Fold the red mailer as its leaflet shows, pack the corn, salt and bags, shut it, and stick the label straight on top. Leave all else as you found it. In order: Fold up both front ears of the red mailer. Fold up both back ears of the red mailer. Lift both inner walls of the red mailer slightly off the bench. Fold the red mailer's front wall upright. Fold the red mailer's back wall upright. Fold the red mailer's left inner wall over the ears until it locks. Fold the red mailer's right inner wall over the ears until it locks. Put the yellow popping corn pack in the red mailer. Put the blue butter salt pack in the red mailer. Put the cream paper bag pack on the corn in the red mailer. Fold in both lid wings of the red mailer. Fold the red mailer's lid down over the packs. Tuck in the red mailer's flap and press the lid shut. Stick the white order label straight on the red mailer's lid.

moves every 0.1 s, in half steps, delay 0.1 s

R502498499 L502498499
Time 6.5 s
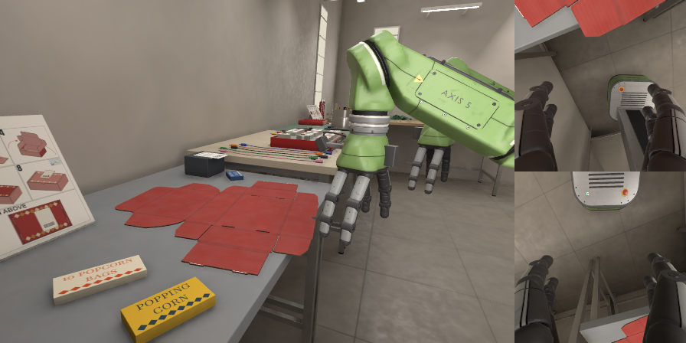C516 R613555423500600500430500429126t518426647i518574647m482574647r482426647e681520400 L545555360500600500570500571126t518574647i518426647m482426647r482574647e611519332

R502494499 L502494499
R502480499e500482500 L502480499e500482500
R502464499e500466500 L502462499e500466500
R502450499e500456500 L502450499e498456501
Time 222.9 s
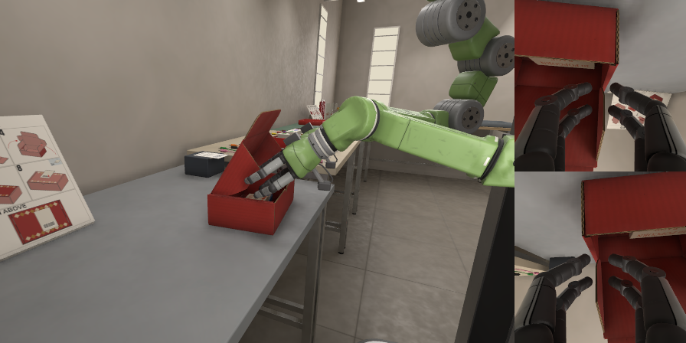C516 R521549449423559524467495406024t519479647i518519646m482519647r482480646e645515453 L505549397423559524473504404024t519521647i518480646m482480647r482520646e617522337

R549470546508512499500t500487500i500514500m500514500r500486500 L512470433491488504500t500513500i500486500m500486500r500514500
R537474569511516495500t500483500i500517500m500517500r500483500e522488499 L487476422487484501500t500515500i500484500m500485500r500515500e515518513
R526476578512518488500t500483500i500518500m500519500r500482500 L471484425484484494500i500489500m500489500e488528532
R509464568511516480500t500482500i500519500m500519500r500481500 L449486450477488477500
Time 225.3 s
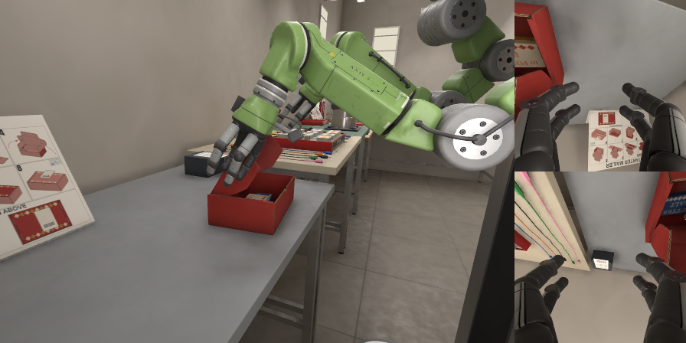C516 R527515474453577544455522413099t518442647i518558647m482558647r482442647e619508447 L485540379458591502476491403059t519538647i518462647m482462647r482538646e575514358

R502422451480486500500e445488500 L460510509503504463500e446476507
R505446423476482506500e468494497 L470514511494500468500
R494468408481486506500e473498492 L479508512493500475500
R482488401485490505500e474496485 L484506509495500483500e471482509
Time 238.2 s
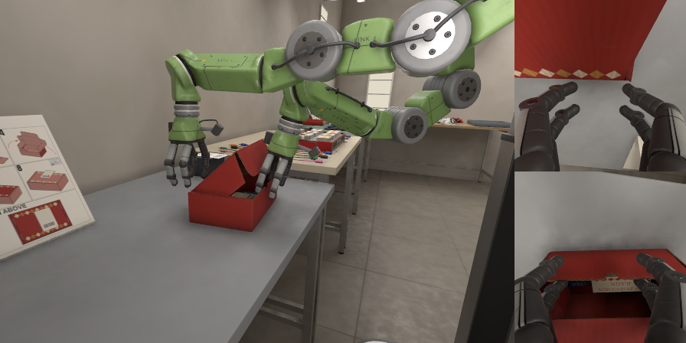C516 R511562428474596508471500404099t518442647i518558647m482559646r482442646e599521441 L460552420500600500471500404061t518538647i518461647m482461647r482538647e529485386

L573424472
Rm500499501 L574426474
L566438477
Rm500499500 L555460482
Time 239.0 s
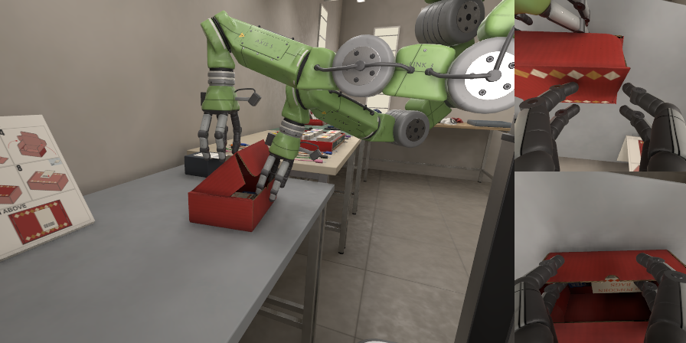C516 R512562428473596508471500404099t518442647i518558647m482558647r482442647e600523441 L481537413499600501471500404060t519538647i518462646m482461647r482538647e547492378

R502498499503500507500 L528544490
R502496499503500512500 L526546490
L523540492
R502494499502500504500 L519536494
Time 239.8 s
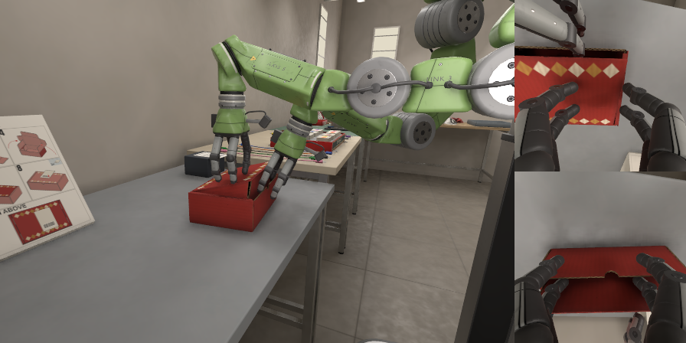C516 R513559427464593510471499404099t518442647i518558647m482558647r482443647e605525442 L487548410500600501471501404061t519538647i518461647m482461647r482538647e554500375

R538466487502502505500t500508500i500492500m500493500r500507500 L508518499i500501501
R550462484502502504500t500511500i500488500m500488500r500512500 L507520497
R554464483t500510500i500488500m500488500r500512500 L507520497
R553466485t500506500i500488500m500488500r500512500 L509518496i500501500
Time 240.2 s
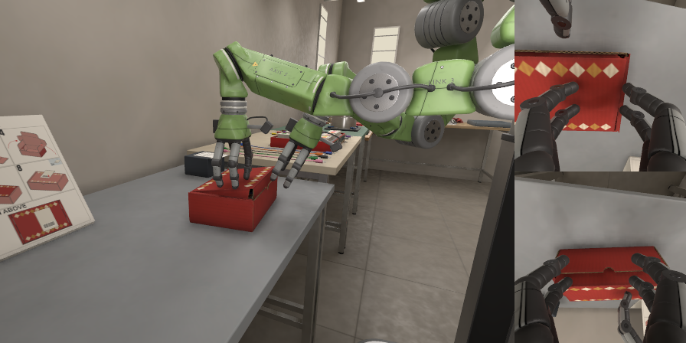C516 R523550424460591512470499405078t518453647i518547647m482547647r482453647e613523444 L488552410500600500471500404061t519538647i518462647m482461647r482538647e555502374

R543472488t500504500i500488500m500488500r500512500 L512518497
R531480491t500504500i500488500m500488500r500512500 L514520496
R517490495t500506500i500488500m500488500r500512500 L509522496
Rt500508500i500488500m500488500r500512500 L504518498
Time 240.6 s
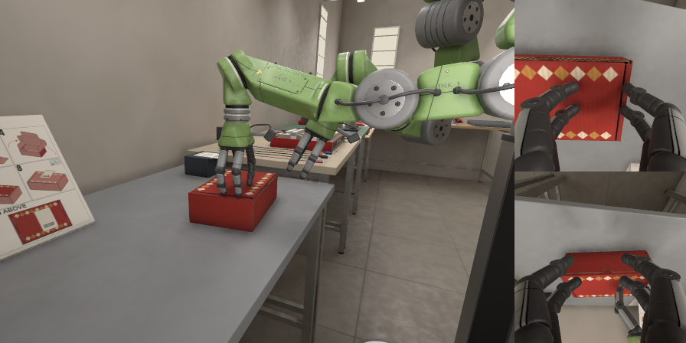C516 R529546422461591512470499405062t518457647i518535647m482535647r482465647e617522445 L490556409500600500471500404060t519538647i518462647m482461647r482538647e557504373

Rt500511500i500489500m500489500r500511500 L502512499
Rt500512500i500495500m500495500r500505500 L502512499i500500499
Rt500512500i500496500m500496500r500504500 Lt500500499
Rt500503499i500495499m500494499r500506499 Lm500501500
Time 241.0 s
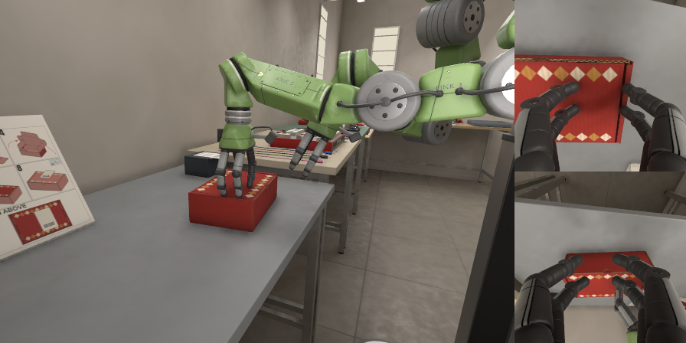C516 R530546422461591512470499405038t518470647i518525647m482525647r482475647e617522445 L490556409499600500471500404059t519538647i518463647m482461647r482538646e557505373

Rt500505498i500489497m500489497r500511497 Li500499500
Rt500502500i500499500m500499500r500501500 Lm500502499
Rt500506499i500496499m500496499r500504499 L502510499r500500501
Rt500502501i500505502m500506502r500494502 L499502498
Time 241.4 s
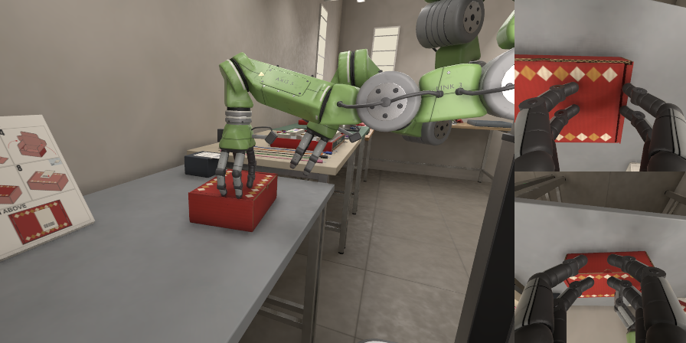C516 R530546422461591512470499405026t518476646i518519645m482518646r482482645e617522445 L490557409499600500471499404060t519538646i518462646m482462646r482538646e557505373

Ri500504501m500504501 L497494499
L496488500m500499501r500501502
Rr500498500 L494478496r500501501
L481458482
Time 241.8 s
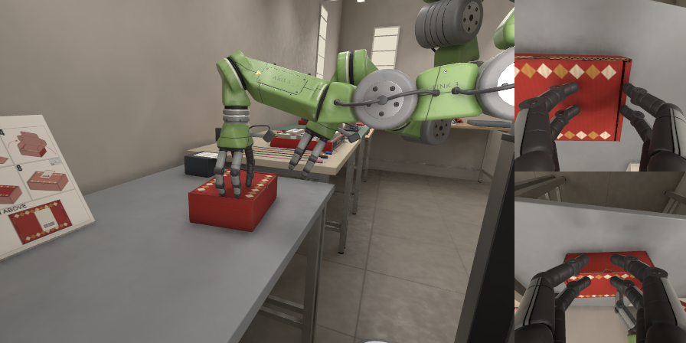C516 R529546422461591512470499405029t518477647i518522646m482522647r482477647e617522445 L489555409500600500471500404060t519538646i518462646m482462646r482538647e557504373

L467442466r500500499
L461440456
L459450448r500500499
L459464437
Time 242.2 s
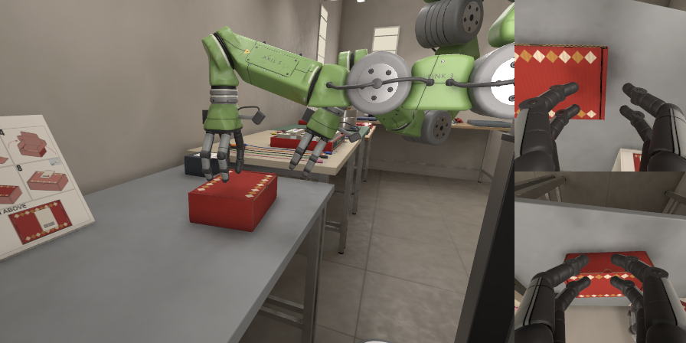C516 R529546422461591512470499405029t518477647i518523647m482522647r482477647e617522445 L482544402500600500471500404060t519538646i518462646m482462647r482538647e552498372

R495500504500502500500 L464476433
R462502537493512503500 L480488454
R424506571485524505500
R406508588481530506500 L502500499
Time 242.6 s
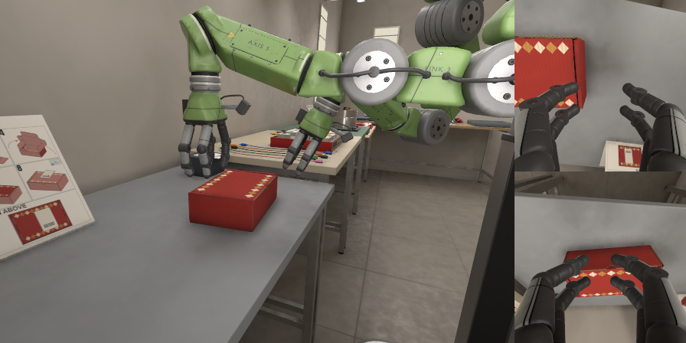C516 R524547427461591511465496407029t518477647i518523647m482522647r482477647e615522444 L476540391500600500471500404060t519538646i518462646m482462647r482538646e547495368

R401508592481532506500
R402506594484532507500
R407506592484534507500
R428508593482540508500
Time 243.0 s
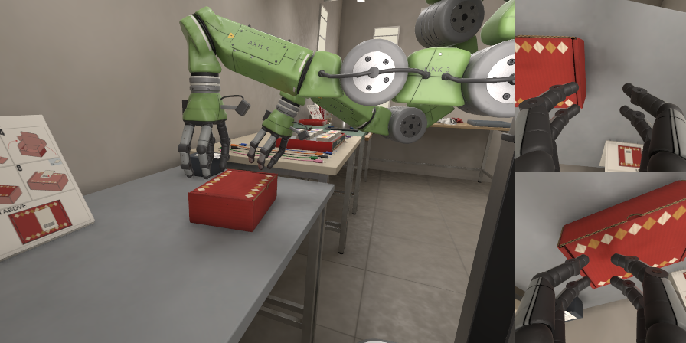C516 R502549446460591507444482419029t518477647i518523647m482522647r482477647e601521445 L475540391500600500471500404060t519538646i518462646m482462647r482538646e547495368

R451510596480548509500
R482512602477556508500 L503498501
R507514604475564509500
R516516605475566509500
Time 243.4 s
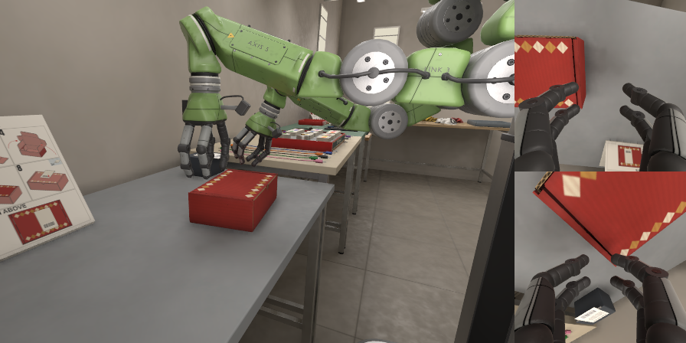C516 R493552467459591507421468448029t518477647i518523647m482522647r482477647e592519451 L475540391500600500471500404060t519538646i518462646m482462647r482538646e547495368

R512516602478564514500
R490514592483554531500
R470516586491546548500
R460512583495544557500
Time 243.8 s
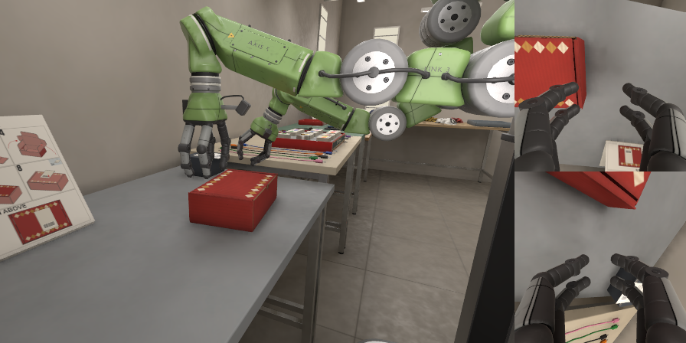C516 R493555488448585513414449492029t518477647i518523647m482522647r482477647e595521456 L475540391500600500471500404060t519538646i518462646m482462647r482538646e547495368

R460512581498542560500
R459512580498542560500
R461512574497540556500
R475506546499526538500
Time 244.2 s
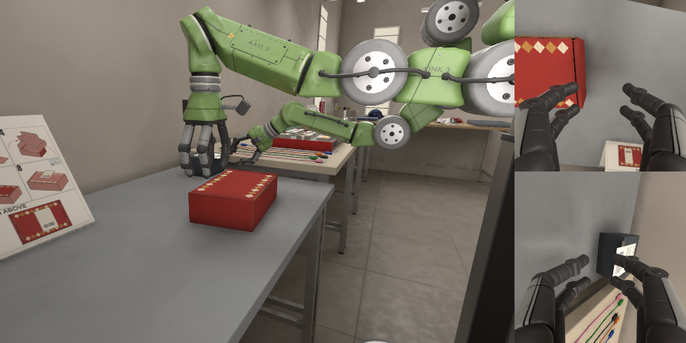C516 R483558507425559530444419518029t518477647i518523647m482523647r482477647e600528457 L475540391500600500471500404060t519538646i518462646m482462647r482538646e547495368

R491502515
hold
hold
hold
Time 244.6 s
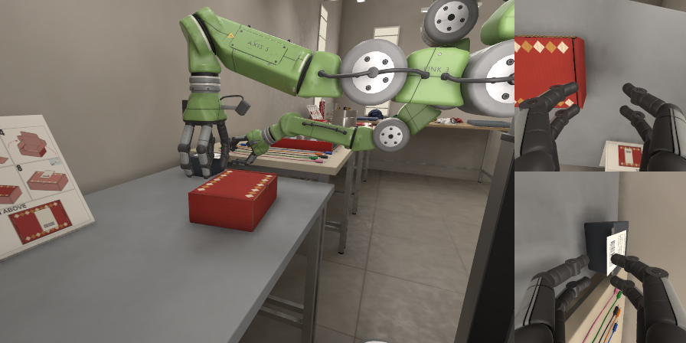C516 R480558511421550536455413522029t518477647i518523647m482523647r482477647e600529457 L475540391500600500471500404060t519538646i518462646m482462647r482538646e547495368

hold
R501498497 L502498499
R501496497
L504498498
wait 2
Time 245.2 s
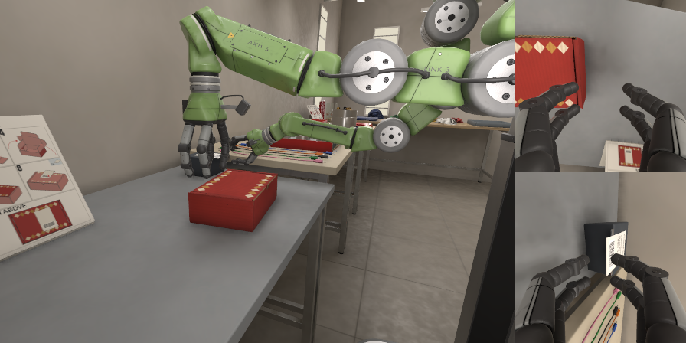C516 R480558511421550536455413521029t518477647i518523647m482523647r482477647e601529457 L476540391500600500471500404060t519538646i518462646m482462647r482538646e547495368

hold
R482506508t500501500i500499500m500498500r500501500
R463514514t500505498i500493498m500493498r500507498
R462510517t500502500i500498500m500498500r500502500
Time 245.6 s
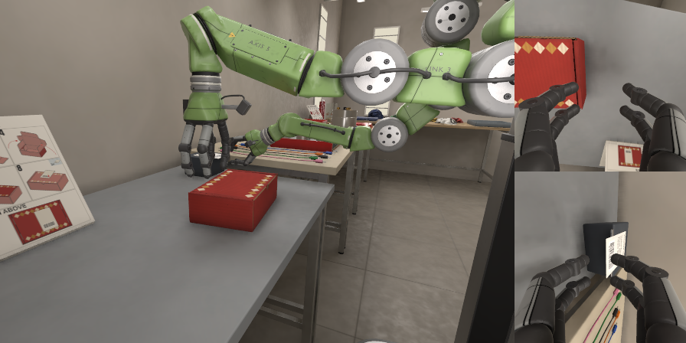C516 R478559512421550536455413521028t518478647i518522646m482522647r482477647e599529457 L476540391500600500471500404060t519538646i518462646m482462647r482538646e547495368

R469504514t500503499i500496499m500496499r500504499
R473498512t500507498i500490497m500490497r500510497
R476498511t500500501i500501501m500501501r500499501
R487498506
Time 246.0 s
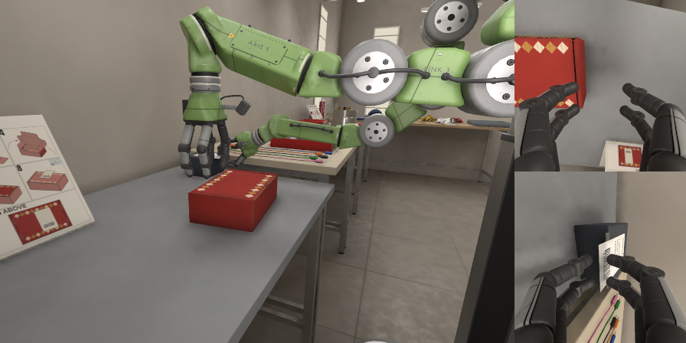C516 R470560515421550536455413521014t518484645i518515644m482514645r482485645e591527461 L476540391500600500471500404060t519538646i518462646m482462647r482538646e547495368

Ri500506502r500494502
hold
Rt500503500i500497500m500497500r500503500
Rt500506500i500495500m500494500r500505500
hold
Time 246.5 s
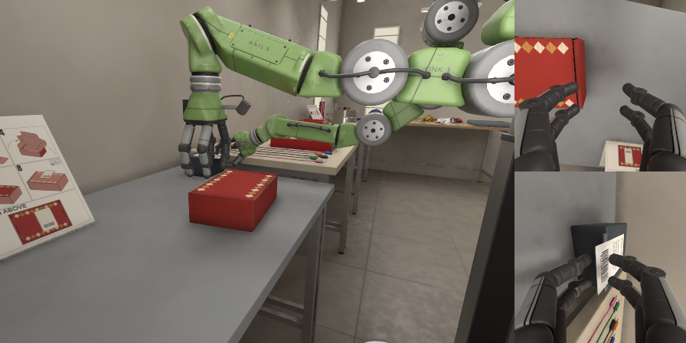C516 R469560516421550536455413521022t518481647i518519647m482519647r482480647e589526462 L476540391500600500471500404060t519538646i518462646m482462647r482538646e547495368

Rt500506500i500495500m500494500r500505500
Rt500506500i500495500m500494500r500505500
Rt500506500i500495500m500494500r500505500
Rt500506500i500495500m500494500r500505500
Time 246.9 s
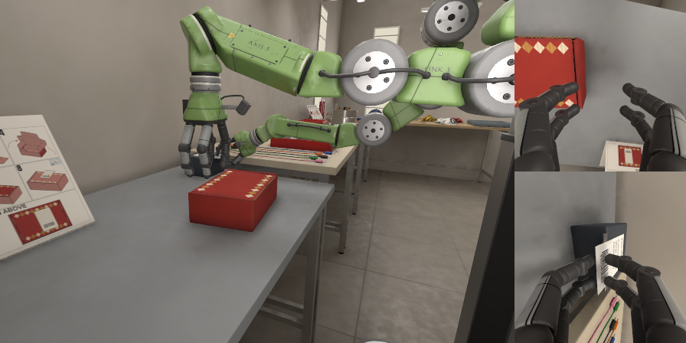C516 R469560516421550536455413521006t518490647i518513647m482511647r482487647e589526462 L476540391500600500471500404060t519538646i518462646m482462647r482538646e547495368

Rt500505500i500495500m500499500r500505500
Rt500501499i500495500r500505500
Rt500500499i500500499r500505500
Rt500507497i500492497m500489496r500506497
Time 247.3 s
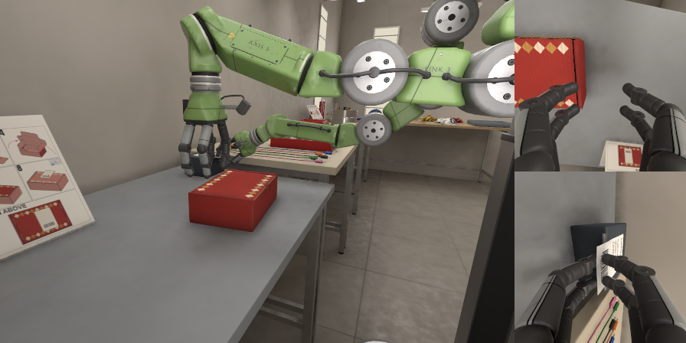C516 R469560516421550536455413521000t518493647i518510647m482510648r482492647e589526462 L476540391500600500471500404060t519538646i518462646m482462647r482538646e547495368

Rt500513495i500485493m500482492r500513493
Rt500516493i500479490m500477489r500517490
R502498499
R502488499t500513493i500480490m500478489
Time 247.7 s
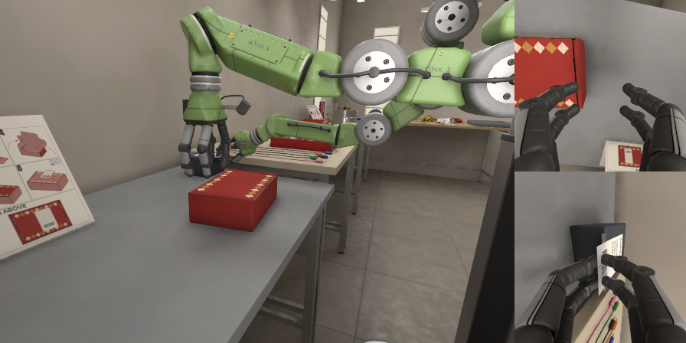C516 R469560516421550536455413521000t518495646i518508647m482508647r482495646e589526462 L476540391500600500471500404060t519538646i518462646m482462647r482538646e547495368

R502476499
R505466498
R511458495
R516452493
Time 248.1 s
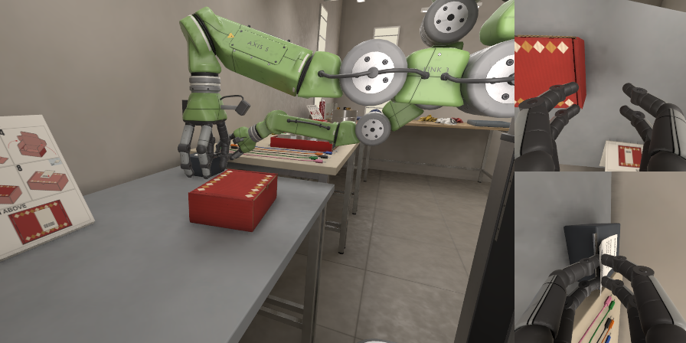C516 R469556516421550536455413521000t518497646i518508646m482507647r482496645e589525462 L475540391500600500471500404060t519538646i518462646m482462647r482538646e547495368

R518450492
R524444489
R529440487e518502492
R539432480e524504489
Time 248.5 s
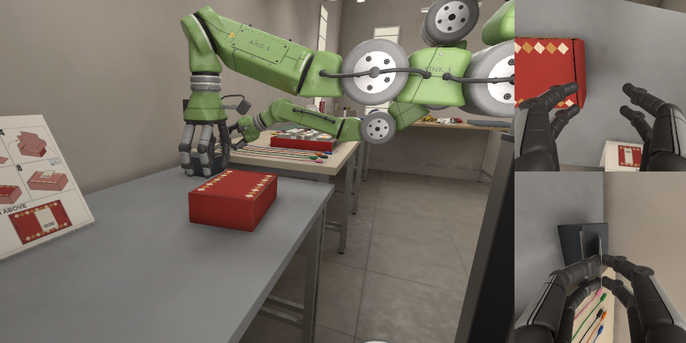C516 R474543514421550536455413521000t518497646i518508646m482507647r482496645e593525460 L476540391500600500471500404060t519538646i518462646m482462647r482538646e547495368

R545432478
R531454486
R513482494t500511494i500480489r500514493
hold
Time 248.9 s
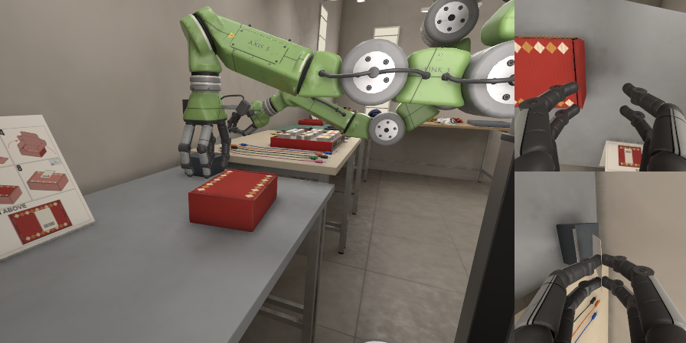C516 R480533510421550536455413521000t518497646i518508646m482507647r482496645e597525458 L476540391500600500471500404060t519538646i518462646m482462647r482538646e547495368

hold
hold
hold
hold
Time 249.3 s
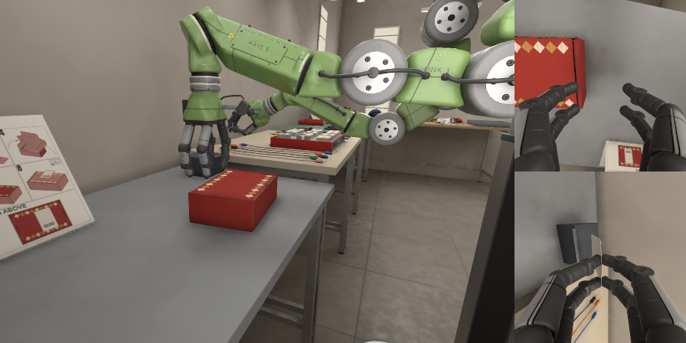C516 R480533510421550536455413521000t518497646i518507646m482507647r482496645e597525458 L475540391500600500471500404060t519538646i518462646m482462647r482538646e547495368

R504498500
R503498501
hold
hold
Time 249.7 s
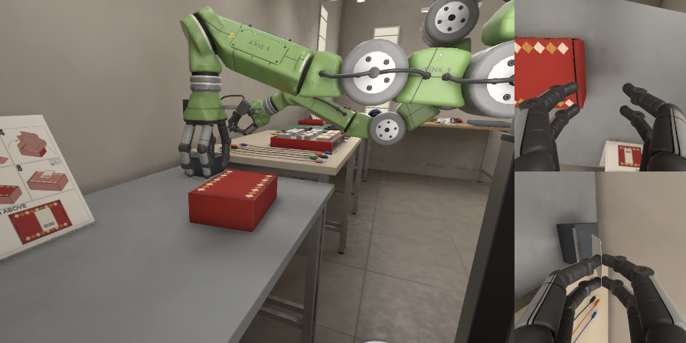C516 R481532511421550536455413521000t518497646i518507646m482507647r482496645e597525458 L476540391500600500471500404060t519538646i518462646m482462647r482538646e547495368

hold
B500504500
B499513500
B498522500
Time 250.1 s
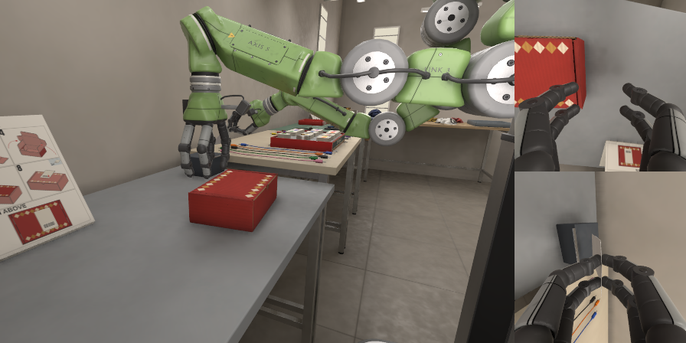C516 R480533510421550536455413521000t518497646i518507646m482507647r482496645e597525458 L476540391500600500471500404060t519538646i518462646m482462647r482538646e547495367

B498522500
B499513500
L502498499
Rt500511495m500479489r500513494
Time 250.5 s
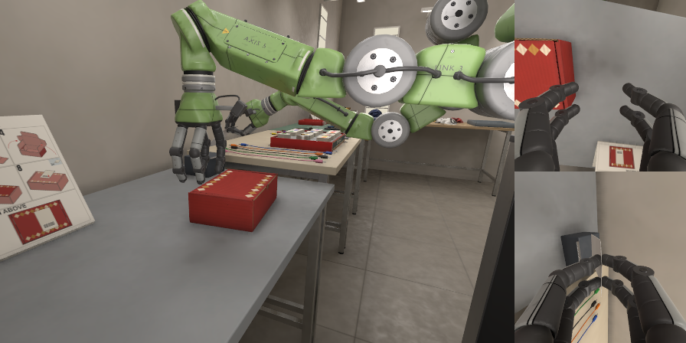C516 R479532501421550537455413521000t518497646i518507646m482507647r482496645e596525450 L474540381500600501471501404060t519538646i518462646m482462647r482538646e546495359

hold
hold
hold
hold
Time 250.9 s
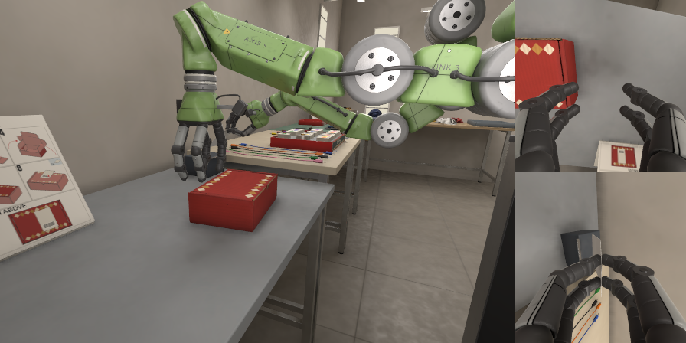C516 R479533504421550536455413522000t518496646i518507646m482506647r482495645e596525450 L474540384500600499471499404060t519538646i518462646m482462647r482538646e546495360

Ri500479488
hold
hold
R513500455500498500500
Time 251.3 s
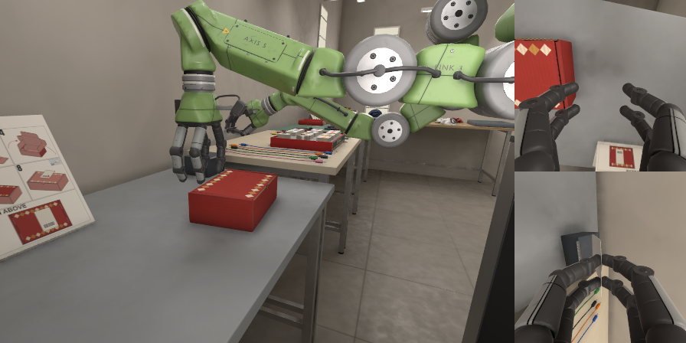C516 R479532502421550536455413521000t518496646i518507646m482506647r482495645e596525450 L474540383500600500471500404060t519538646i518462646m482462647r482538646e546495360

R521502405500494500500 L502498504500504500500t500497500i500503500m500503500r500497500
R527500383500494500500 L500498524500524500500t500495500i500505500m500505500r500495500
R526500381500494500500 L497498547500548500500m500505500
R525502384500494500500 L495496562500558500500t500495500i500505500m500505500r500495500
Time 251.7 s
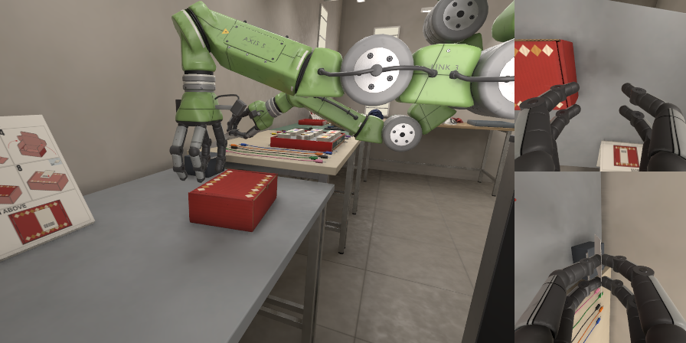C516 R483533487420550534454413520000t518496646i518507646m482506647r482495645e603527445 L474540385500600500464500407056t519536646i518464646m482464647r482536646e545495361

R524504386500492500500 L493496567501560502500t500496500i500505500m500505500r500495500
R526502386500492500500 L495496568501560502500t500496500i500505500m500505500r500495500
R527500383500494500500 L496496565500560500500t500496500i500505500m500505500r500495500
R527500383500494500500 L495496563500560500500t500496500i500505500m500505500r500495500
